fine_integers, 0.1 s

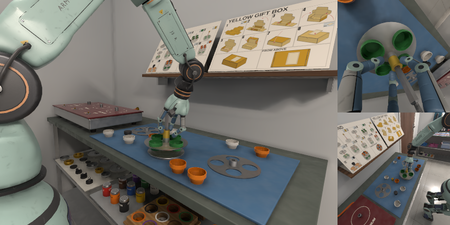R 438 25 106, 2 40 -92, 0 92 40, 38, tips 0 -32 146, 23 11 151, -22 9 150. Base. Camera -63 -448 291, 72 68 -17, 69 -72 2
43773,2523,10646,-4,30575,6394,3817,0,-3245,14614,2284,1131,15134,-2156,889,15022,0,0,0

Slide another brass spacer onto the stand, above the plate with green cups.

44038,1071,11746,-1,30575,6404,5227,0,-3345,14614,2884,1631,14734,-2856,1589,14722,-2,-7,-1
